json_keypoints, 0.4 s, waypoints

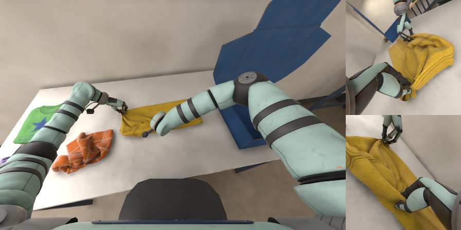R 443 75 19, 0 0 -100, 97 26 0, 0, tips 12 29 105, 18 42 105, 4 42 106. L 530 284 28, 1 -7 -100, -21 98 -7, 0, tips 12 -29 105, 18 -40 105, 3 -40 104. Base. Head 0 48. Camera 133 2 564, 57 0 -82, 0 -100 0
{"right": {"points": [443.1, 75.7, 139.0, 433.4, 72.6, 19.0, 452.9, 77.9, 19.0], "thumb": [12.2, 29.1, 105.2], "index": [17.8, 41.6, 105.4], "middle": [3.6, 42.1, 106.2]}, "left": {"points": [528.2, 292.2, 147.9, 527.6, 293.8, 27.5, 531.8, 274.3, 28.9], "thumb": [12.0, -29.3, 105.0], "index": [18.5, -40.3, 104.9], "middle": [2.8, -40.5, 104.4]}, "base": [0.0, 0.0, 0.000], "head": [-0.001, 0.836]}

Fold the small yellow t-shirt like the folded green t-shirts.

{"right": {"points": [444.2, 80.5, 151.4, 434.7, 77.5, 31.4, 454.0, 82.7, 31.4], "thumb": [17.4, 67.4, 83.4], "index": [14.8, 16.9, 90.7], "middle": [4.5, 28.0, 97.2]}, "left": {"points": [528.0, 291.4, 148.0, 527.4, 293.8, 27.7, 531.8, 274.3, 28.9], "thumb": [18.1, -66.9, 84.0], "index": [13.5, -16.4, 90.3], "middle": [4.5, -30.2, 97.9]}, "base": [0.0, -0.1, -0.001]}
